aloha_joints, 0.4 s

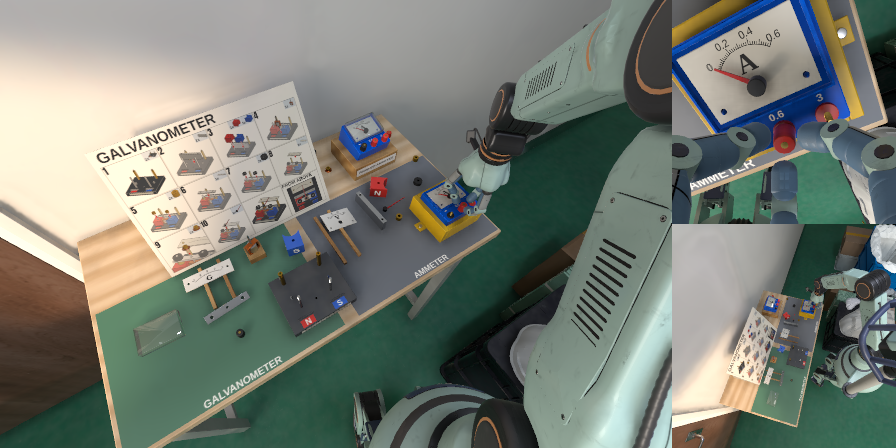R joints 15 24 109 3 40 101, 441 -117 99, 0 0 -100, -47 -88 0, 21, tips 0 -18 146, 16 9 147, -16 10 146. Torso joints 291. Base. Camera 40 205 678, 53 -3 -85, -7 -100 0
[0.253, 0.421, 1.903, 0.046, 0.702, 1.768, 0.15, 0.000, -0.018, 0.146, 0.016, 0.009, 0.147, -0.016, 0.010, 0.146, 0.291, 0.000, 0.000, 0.000]

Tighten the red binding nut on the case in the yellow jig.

[0.257, 0.421, 1.900, 0.053, 0.710, 0.786, 0.15, 0.000, -0.018, 0.146, 0.016, 0.009, 0.147, -0.015, 0.009, 0.146, 0.291, 0.000, 0.000, 0.000]
